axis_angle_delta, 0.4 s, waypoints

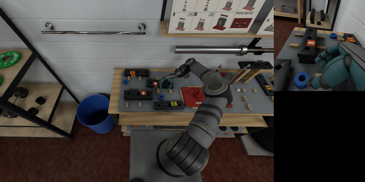R 480 -31 98, -55 22 -81, 38 93 -1, 36, tips 13 15 105, 18 64 106, 4 63 105. Base. Head 0 57. Camera 11 157 787, 54 0 -84, 0 -100 0

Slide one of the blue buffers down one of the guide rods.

position: 0.4 0.4 -0.2; rotation: 0.57 0.81 0.12 1.1; gripper: 3.6; thumb: 0.0 -0.1 0.0; index: 0.1 0.0 0.0; middle: 0.0 0.0 0.0
base: 0.0 0.1 0.0
